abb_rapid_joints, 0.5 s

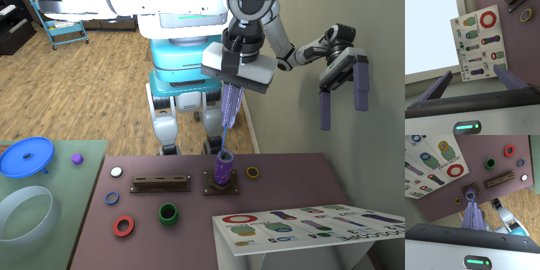R joints 111 8 -95 76 -70 93 110, 471 8 1037, 0 0 -100, -66 -75 0, 2. L joints -1 37 24 130 -116 68 -97, 505 307 1020, 84 -38 -39, -38 11 -92, 128. Torso joints 341. Base. Camera 786 -145 1386, -62 18 -76, 24 97 3
T_ROB_R: MoveAbsJ [110.7,7.7,-94.8,75.9,-69.8,93.0,109.6], vmax, fine, tool0;
T_ROB_R: g_MoveTo 1.9;
T_ROB_L: MoveAbsJ [-0.8,37.2,23.9,130.2,-116.4,67.8,-96.8], vmax, fine, tool0;
T_ROB_L: g_MoveTo 128.0;
Set_torso [340.7];
Set_base [0.0,0.0,0.0];

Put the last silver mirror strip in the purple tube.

T_ROB_R: MoveAbsJ [108.0,8.4,-96.5,78.4,-72.0,89.9,110.7], vmax, fine, tool0;
T_ROB_R: g_MoveTo 0.0;
